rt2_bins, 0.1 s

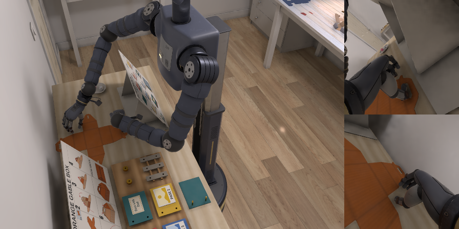R 557 -192 25, 17 8 -98, 88 43 19, 33, tips 15 23 124, 21 71 126, 4 71 125, -12 72 122, -27 74 109. L 321 -139 11, -4 -20 -98, 19 96 -20, 32, tips 15 -14 108, 15 -79 109, 6 -43 74, -10 -40 66, -21 -39 59. Base. Camera 547 1070 1271, -28 -65 -71, -92 40 -1

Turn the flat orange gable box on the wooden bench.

0 128 128 126 128 128 128 166 128 128 128 128 128 128 128 128 128 128 128 128 128 128 128 128 128 125 129 128 128 171 128 128 128 128 128 128 128 128 128 128 128 128 128 128 128 128 128 128
